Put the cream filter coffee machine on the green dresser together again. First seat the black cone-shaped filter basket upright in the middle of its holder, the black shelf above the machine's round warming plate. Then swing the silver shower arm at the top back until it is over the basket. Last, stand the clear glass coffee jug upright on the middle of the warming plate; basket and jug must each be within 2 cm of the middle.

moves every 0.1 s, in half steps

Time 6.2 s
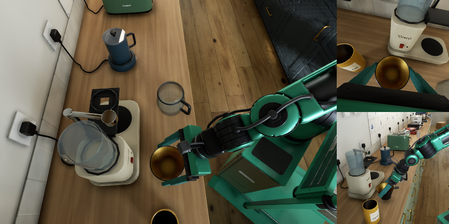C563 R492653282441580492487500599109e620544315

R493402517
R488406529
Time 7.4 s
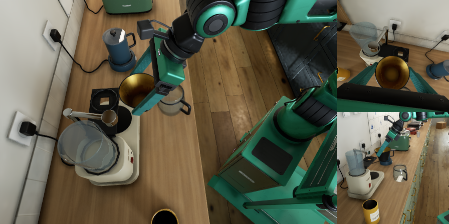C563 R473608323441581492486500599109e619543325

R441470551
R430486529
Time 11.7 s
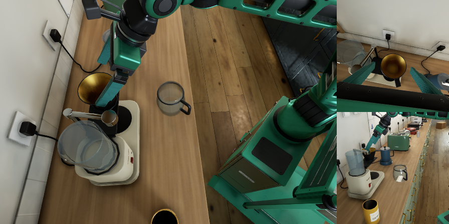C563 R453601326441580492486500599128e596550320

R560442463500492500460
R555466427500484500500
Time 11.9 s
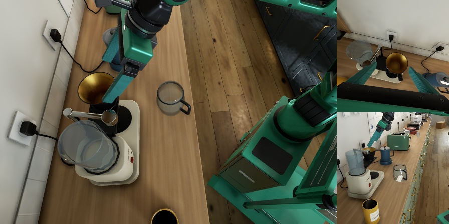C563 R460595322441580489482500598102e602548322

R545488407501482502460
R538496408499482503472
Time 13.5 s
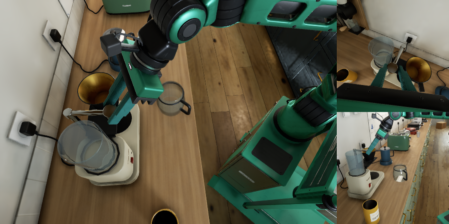C563 R461604305443579477463501593040e604548319

R490502550500484500500
R484500553501484502500
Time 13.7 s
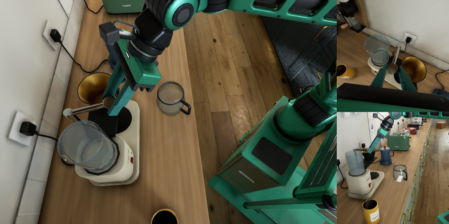C563 R459605310444579473457500590040e600549322

R480500549501484502500
R475498547500482500500
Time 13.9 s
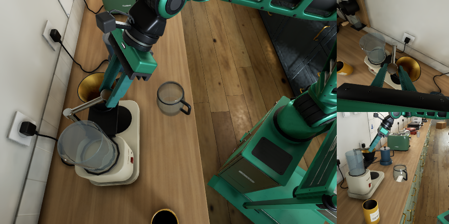C563 R456604316446578470451500587040e595550325

R467500541500482500500
R461502538499484503500
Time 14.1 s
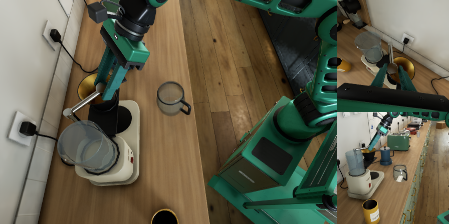C563 R452604321448579466445500584040e587554330

R461500529499484503500
R465502525498486501500
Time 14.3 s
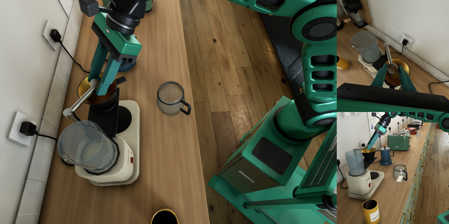C563 R448604324450578463441500580040e579558335

R472502516498488501500
R486500507
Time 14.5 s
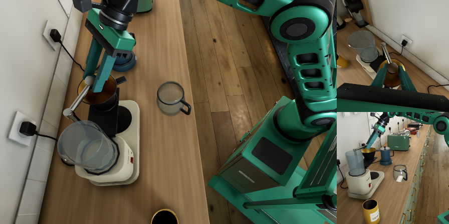C563 R445605326451578461437500578041e572563342

hold
hold
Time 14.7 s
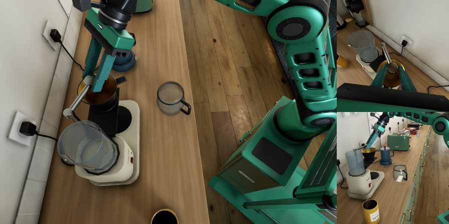C563 R445605326451578460437500578041e570564343

R512486505501500502513
R523468513501500502515e497508542
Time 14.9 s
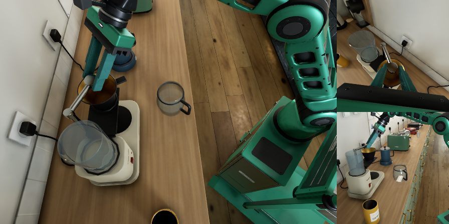C563 R446603327451578460437500578041e571564343

R538444526500502500500e510502558
R550436531500504500500e519496558
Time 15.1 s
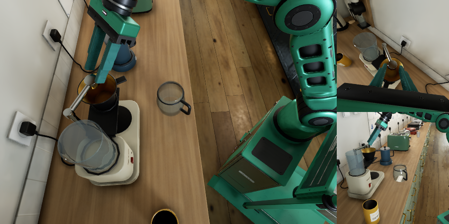C563 R450597330451578460438501578056e574562347

R564456523501514497500e548472516
R572488504504524494500e572454465
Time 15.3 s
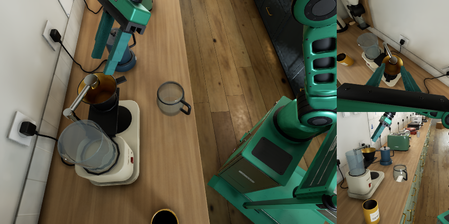C563 R457593333450579464443501582056e582558348

R574514491504530491500
R566532489504532491500
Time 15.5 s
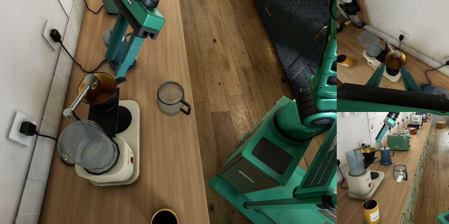C563 R464596332449581470453502588056e594551341

R567540486504534491500
R565540487504536494500
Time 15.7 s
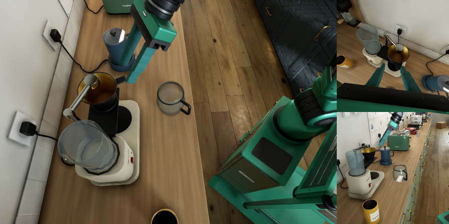C563 R471600331448582477464503593056e606546334

R565538487504536494500
R567538486504536494500
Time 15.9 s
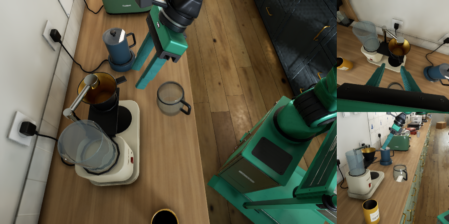C563 R478604330447583484477503597056e617543332

R567540486504536495500
R567538486505536497500
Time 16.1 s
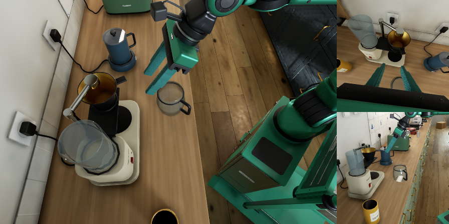C563 R485609329447584492490503599056e626542333

R565536487505536497500
R564538485504536498500
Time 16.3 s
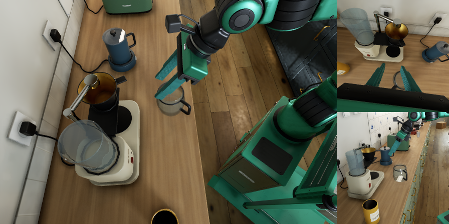C563 R492613328447585500503502600056e633542335

R566538484504536500500
R564536485504534500500
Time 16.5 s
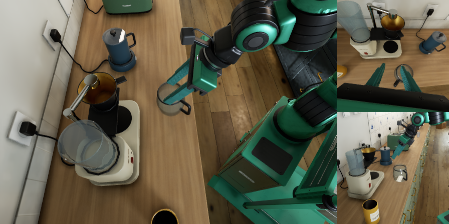C563 R499618327447584508517501599056e637541336

R564536485504534503500
R562538486504534503500
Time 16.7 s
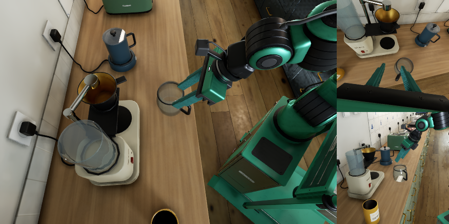C563 R506622325447583516529500596056e641541337

R564536485504534503500
R565536487505536504500
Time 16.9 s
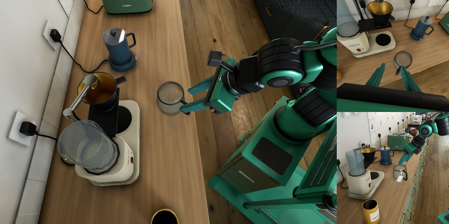C563 R513626324448582524542500591056e642541337

R563540488504534507500
R555548490503532505500
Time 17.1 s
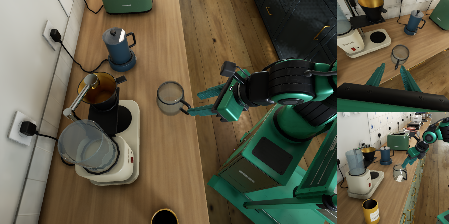C563 R520631323449580531553500585056e643541337

R540558500503528505500
R523568506505522504500
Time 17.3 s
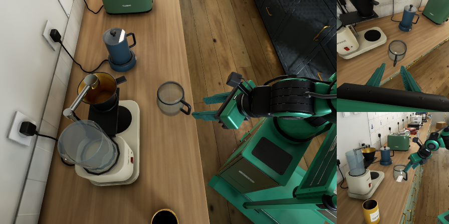C563 R523638324451579537561501579056e641541335

R507556510503512501500
R496538506500504500500
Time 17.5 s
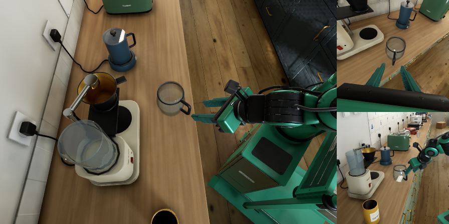C563 R523643325452578539564501577056e637541332

R496516505
hold
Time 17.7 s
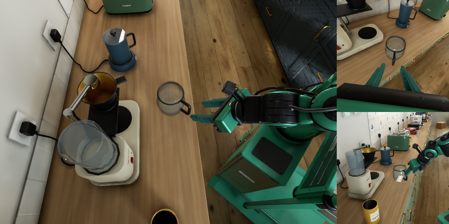C563 R523645326452578539564501577056e636541332

R501498497
hold
R499500498500500500497
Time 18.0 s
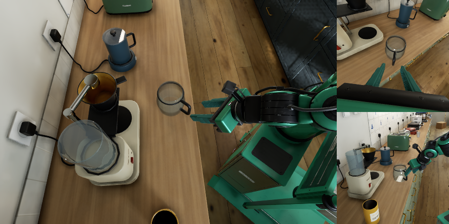C563 R523645326452579539564501577056e636541332

R494512505
R488526511
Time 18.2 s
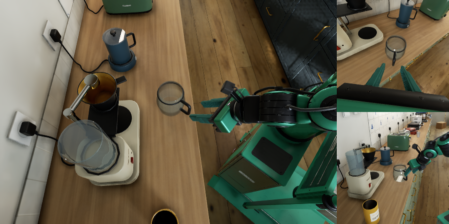C563 R522646326452579539564501577056e635541331

R481536516
R476544524502498499500
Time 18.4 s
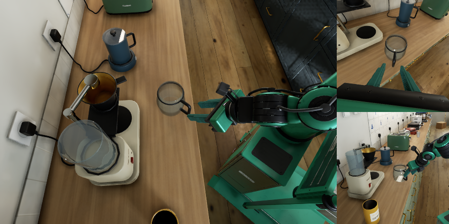C563 R519650328452579539564501577053e633542330

R474548524502498499490
R475546522500498500487
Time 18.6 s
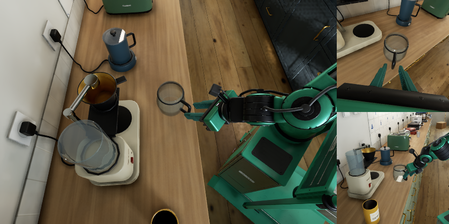C563 R516656331452579539563500577043e628542328

R481536519
R487526514
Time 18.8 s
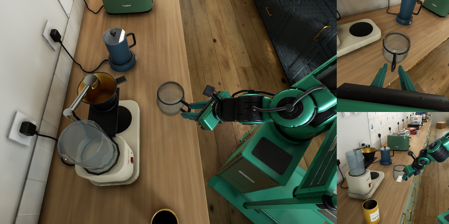C563 R514660334452579539563500578040e625542326

R494514505
hold
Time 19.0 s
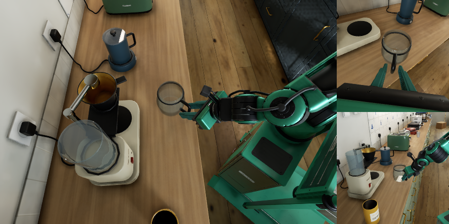C563 R513662335452579539563500578040e623543325

hold
R501498497500500500460
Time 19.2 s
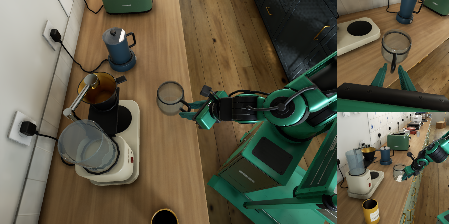C563 R513662335452579539563500578040e623543325

hold
hold
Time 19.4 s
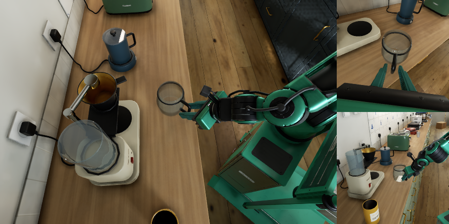C563 R513662335452579539563500578040e623543325

hold
hold
hold
